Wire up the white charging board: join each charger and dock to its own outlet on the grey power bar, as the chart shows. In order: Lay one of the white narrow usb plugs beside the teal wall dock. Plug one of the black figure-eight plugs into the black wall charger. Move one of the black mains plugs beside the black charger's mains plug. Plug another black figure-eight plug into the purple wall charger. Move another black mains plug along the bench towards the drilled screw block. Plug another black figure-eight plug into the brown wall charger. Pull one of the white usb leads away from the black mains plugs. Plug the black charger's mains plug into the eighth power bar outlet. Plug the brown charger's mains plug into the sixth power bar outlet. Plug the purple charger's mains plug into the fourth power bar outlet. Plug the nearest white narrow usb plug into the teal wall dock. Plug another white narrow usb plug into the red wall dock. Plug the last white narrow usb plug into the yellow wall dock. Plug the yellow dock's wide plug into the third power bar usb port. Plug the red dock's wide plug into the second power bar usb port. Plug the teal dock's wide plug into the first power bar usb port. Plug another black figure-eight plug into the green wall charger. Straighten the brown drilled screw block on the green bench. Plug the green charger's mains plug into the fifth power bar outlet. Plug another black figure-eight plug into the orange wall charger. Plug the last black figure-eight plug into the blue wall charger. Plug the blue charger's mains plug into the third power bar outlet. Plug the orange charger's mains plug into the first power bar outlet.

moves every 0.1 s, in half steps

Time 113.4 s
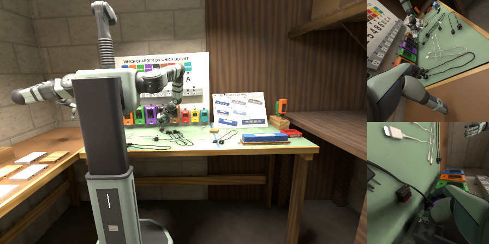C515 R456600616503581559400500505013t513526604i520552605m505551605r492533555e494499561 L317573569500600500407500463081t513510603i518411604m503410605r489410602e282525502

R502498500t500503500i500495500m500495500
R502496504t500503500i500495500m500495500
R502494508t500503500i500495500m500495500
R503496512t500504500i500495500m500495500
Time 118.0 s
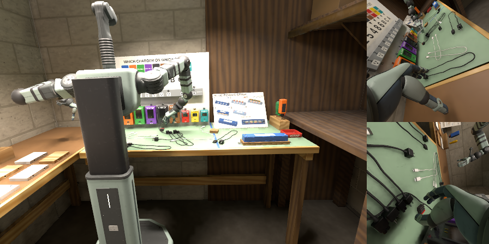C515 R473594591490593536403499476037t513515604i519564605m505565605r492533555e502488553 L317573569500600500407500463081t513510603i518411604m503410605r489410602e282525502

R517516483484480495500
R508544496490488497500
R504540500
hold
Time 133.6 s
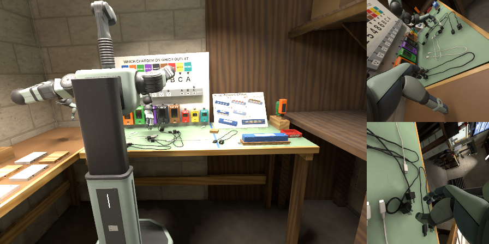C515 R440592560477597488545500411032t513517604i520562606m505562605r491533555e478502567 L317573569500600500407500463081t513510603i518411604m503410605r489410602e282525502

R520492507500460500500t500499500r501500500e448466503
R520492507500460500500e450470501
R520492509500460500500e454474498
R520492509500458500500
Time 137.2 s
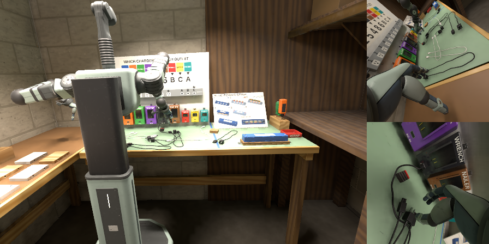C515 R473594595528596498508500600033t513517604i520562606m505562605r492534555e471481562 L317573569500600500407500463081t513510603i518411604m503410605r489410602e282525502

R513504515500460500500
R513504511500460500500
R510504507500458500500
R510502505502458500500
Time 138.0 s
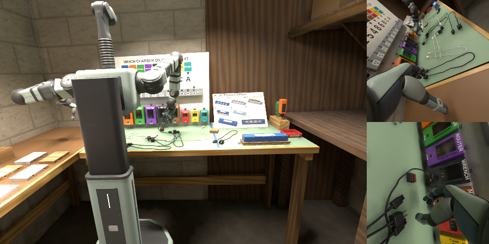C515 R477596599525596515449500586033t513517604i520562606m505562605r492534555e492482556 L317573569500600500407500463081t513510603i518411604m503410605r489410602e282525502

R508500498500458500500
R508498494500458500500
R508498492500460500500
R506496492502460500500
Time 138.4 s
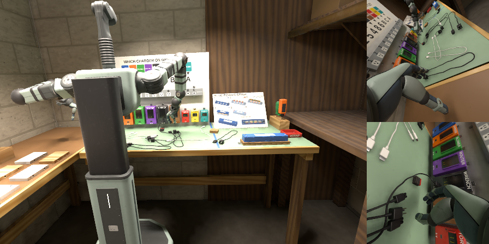C515 R478596599520595522426500567033t513517604i520562606m505562605r492534555e498484553 L317573569500600500407500463081t513510603i518411604m503410605r489410602e282525502

R505496490502460500500
R505496490500460500500
R507496488500460500500
R505496488500460502500
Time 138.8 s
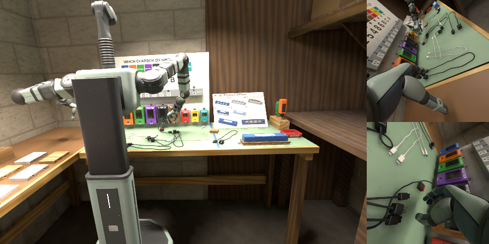C515 R479595597513595527410500543033t513517604i520562606m505562605r492534555e501485552 L317573569500600500407500463081t513510603i518411604m503410605r489410602e282525502

R505496488500460500500
R505496488500460500500
R505498488500460500500
R505500488500460500500
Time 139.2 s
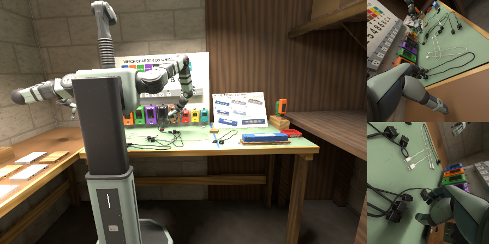C515 R480594595505595530401500516033t513517604i520562606m505562605r492534555e501486552 L317573569500600500407500463081t513510603i518411604m503410605r489410602e282525502

R505500490500460500500
R505502490500460500500
R505504488502458500500
R503508490502460500500
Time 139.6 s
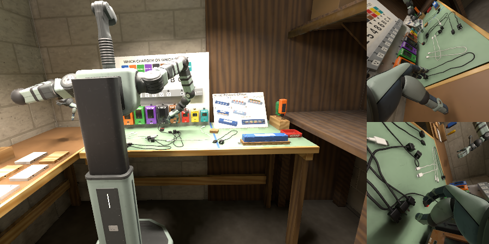C515 R480595593496595531401500486033t513517604i520562606m505562605r492534555e500489554 L317573569500600500407500463081t513510603i518411604m503410605r489410602e282525502

R504514492500462502500
R502528494500464502500
R502540494500470500500
R502530496500482500500
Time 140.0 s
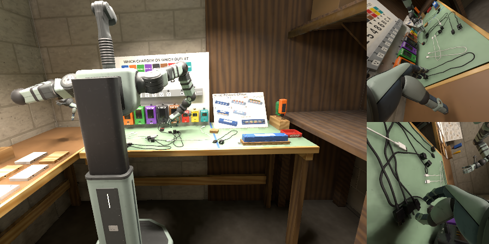C515 R480602592489595529407500463033t513517604i520562606m505562605r492534555e499497558 L317573569500600500407500463081t513510603i518411604m503410605r489410602e282525502

hold
hold
hold
R500498498
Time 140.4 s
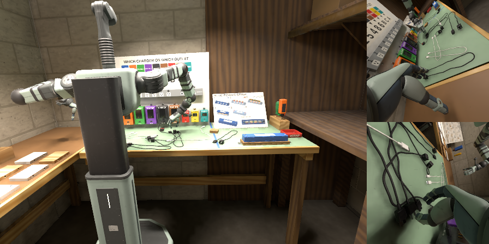C515 R480602592488595529407500462033t513517604i520562606m505562605r492534555e499498558 L317573569500600500407500463081t513510603i518411604m503410605r489410602e282525502

R498500498
R482510501502498500500
R464522500502496500500
R454528500502494500500
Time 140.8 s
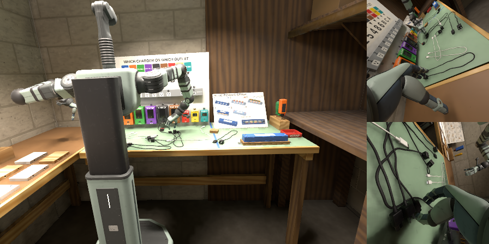C515 R475605592488595529408500460033t513517604i520562606m505562605r492534555e497500560 L317573569500600500407500463081t513510603i518411604m503410605r489410602e282525502

R456528500502494500500
R472522499
R492516498
R514508503
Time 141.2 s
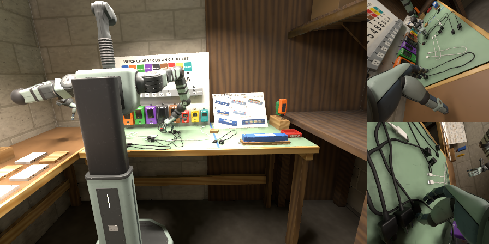C515 R470609593487595530409501459033t513517604i520562606m505562605r492534555e493503562 L317573569500600500407500463081t513510603i518411604m503410605r489410602e282525502

R526502509
R528500509
R518500507
R498504498
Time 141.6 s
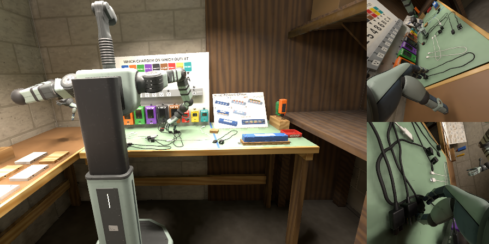C515 R475610595487595530409500459033t513517604i520562606m505562605r492534555e496506561 L317573569500600500407500463081t513510603i518411604m503410605r489410602e282525502

R481508489
R483514489
R492518492
R500512496
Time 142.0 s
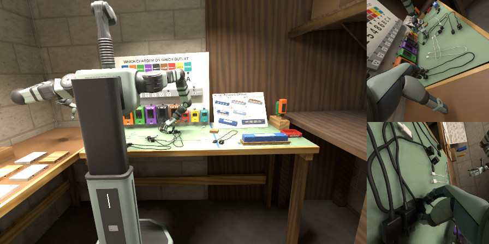C515 R471612593487595530409500458032t513517604i519560605m505562605r492534555e494507562 L317573569500600500407500463081t513510603i518411604m503410605r489410602e282525502

hold
R504508500i501503500
Ri501504500
Rt500501500i501501501m500498500
R504504498t500505500i501496501m500495500
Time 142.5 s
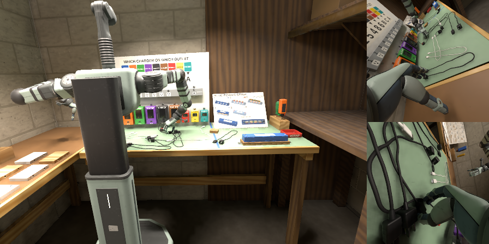C515 R472612593486595530409500458032t513517604i519560604m505562605r492534555e494507562 L317573569500600500407500463081t513510603i518411604m503410605r489410602e282525502

R504500498t500508500i501492501m500492500
Ri500496500m500495500
Rt500504500i500494500m500495500
Rt500500499i500497500m500499500
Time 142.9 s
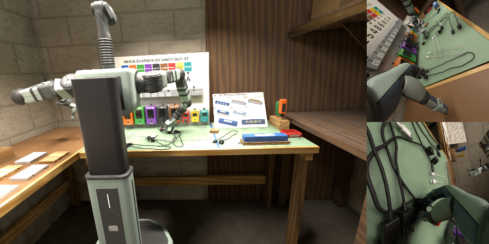C515 R471612593486595529409500458021t513523605i520558606m505556606r492534555e494507562 L317573569500600500407500463081t513510603i518411604m503410605r489410602e282525502

R504500498t501516495i499489497m499491497r500500499
R496486494500504498500t504532486i498481493m499484492r500500497
R480466491502508500500t505540478i497477490m499479489
R457450486502510500500e484440497
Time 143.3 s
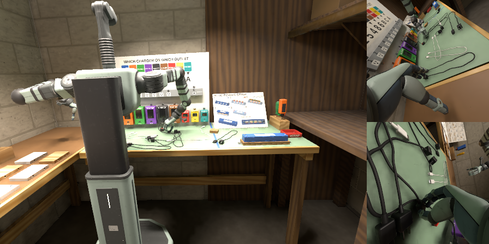C515 R471610593488595530408500460014t513526603i520553605m505553604r492534554e493502562 L317573569500600500407500463081t513510603i518411604m503410605r489410602e282525502

R441448485500514500500t505536479r500500498
R427454490500518500500t505534481i496481492m501483491r500500498
R422466496500520500500t504530485i496483494m501484492r500500498
R418476502500520500500t503526488i495485495m500485493r500500498
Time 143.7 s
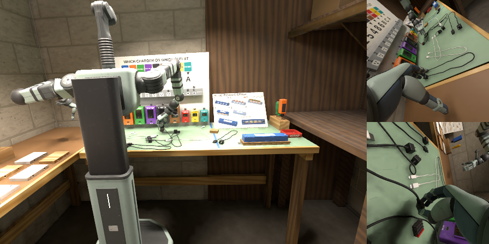C515 R455600591491594532404501472013t513527603i523553605m508554605r492534551e487491562 L317573569500600500407500463081t513510603i518411604m503410605r489410602e282525502

R416482508500522500500t503520492i495488496m496488494r500500498
R419488516500524500500t503515495i497490497m498491496r500500498
R425492522500524502500t503512496i498491497m499492496r500501498
R453494516500516502500t502511497i498492498m500494498
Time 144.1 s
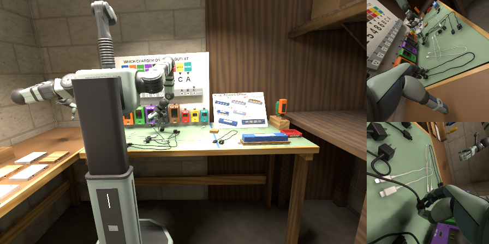C515 R439597594497595533401500488015t513526604i521554606m505553605r492534549e478488564 L317573569500600500407500463081t513510603i518411604m503410605r489410602e282525502

Rt502512496i498492497
R502498500t502517494i498489496m500492497r499501499
Rt502519493
Rt502522491i498487495m499490495
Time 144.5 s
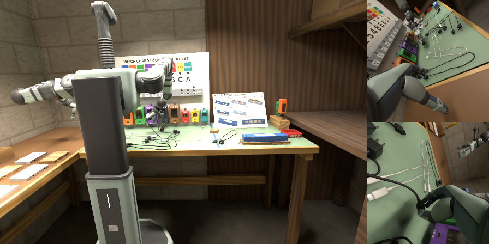C515 R436597595497594533400500491015t514526604i520554605m506553605r491535547e477488564 L317573569500600500407500463081t513510603i518411604m503410605r489410602e282525502

Rt502524490i498486495m499489495r500501500
R491500514500506500500
R474504541500518500500t503525489
R467506566500522500500t503524490
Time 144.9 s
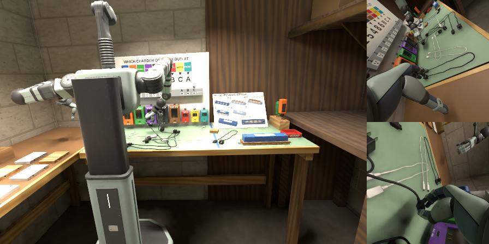C515 R434597599499594533400500496014t513526604i520554605m505553605r491536547e475489565 L317573569500600500407500463081t513510603i518411604m503410605r489410602e282525502

R476504577500518500500t502523490i498487495
R490502575500510500500
R497500562t502522492i499487496m500490496
R502498542500502500500t502521492
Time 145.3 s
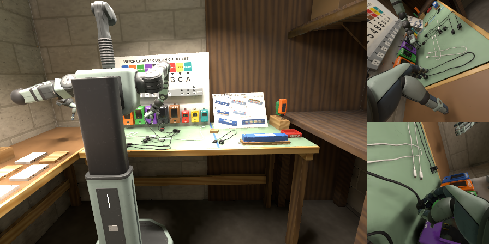C515 R431598615502595532400500505014t514527604i520554605m505553605r491536547e471494567 L317573569500600500407500463081t513510603i518411604m503410605r489410602e282525502

Ri499488496
Rt501519492i498489496
R500500496502500500500t501518494i498490497m499491496
Rt501516494i498491497
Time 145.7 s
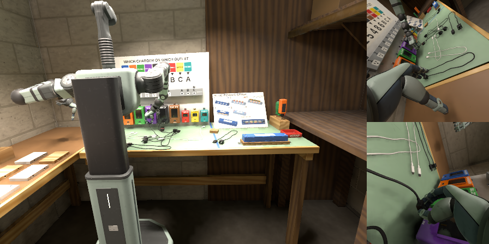C515 R431598617502595533400500506014t513527604i521554606m506553605r491536547e471495567 L317573569500600500407500463081t513510603i518411604m503410605r489410602e282525502

R502500498
Rm499492496
Rt502517494
hold
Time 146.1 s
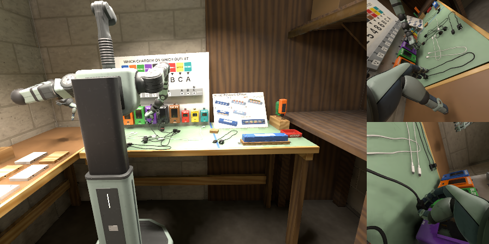C515 R431598617502594533400500506015t513526604i521554606m505553605r491536547e471495567 L317573569500600500407500463081t513510603i518411604m503410605r489410602e282525502

Rt502520493i498489496m500490496
Rt502521492
hold
Rm499489495
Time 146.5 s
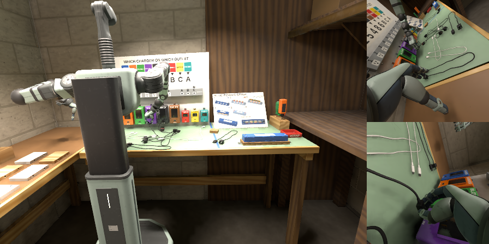C515 R431598617502594533400500506014t513527604i521554605m505553605r491536547e471495567 L317573569500600500407500463081t513510603i518411604m503410605r489410602e282525502

R502498502502500504500t502520492
R504496508509500514500
R507496512515502521500
R509496514517502523500
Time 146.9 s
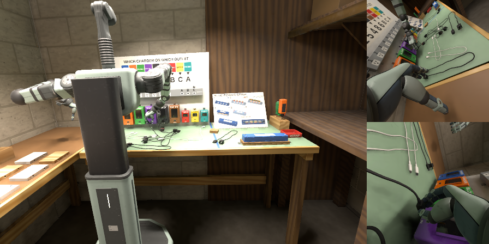C515 R431598619495592538400492506014t513527604i521554605m504553605r491536547e475498567 L317573569500600500407500463081t513510603i518411604m503410605r489410602e282525502

R507496514517500523500
R505496514517500523500
R505496514513502519500
R505496514
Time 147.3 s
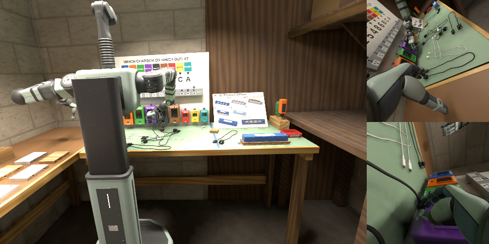C515 R431597623481586548403476505014t513527604i521554605m504553605r491536547e482506567 L317573569500600500407500463081t513510603i518411604m503410605r489410602e282525502

R503498510502500504500
R498500504
R498502502
R496504502
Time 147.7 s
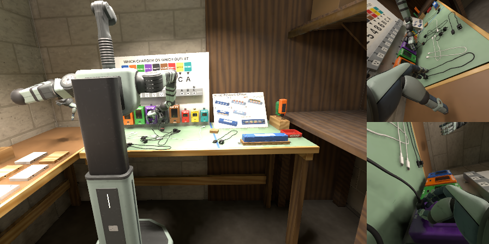C515 R431597624480585549403475505014t514526604i521554605m504553605r491536547e482507567 L317573569500600500407500463081t513510603i518411604m503410605r489410602e283525502

R498502504
R500498506t500522491m500491496
R504496508502500498500
R505496512502500494500
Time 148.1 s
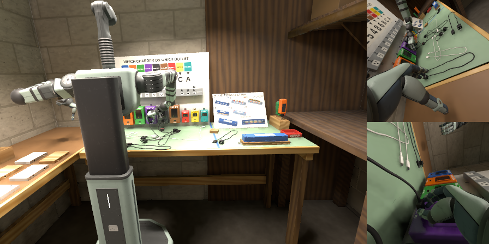C515 R431597624480585548403475505014t515527604i521555605m504552605r491536547e482507567 L317573569500600500407500463081t513510603i518411604m503410605r489410602e282525502

R503496512
R503498512500500504500i498486495m500489495
R502500508501500510500
hold
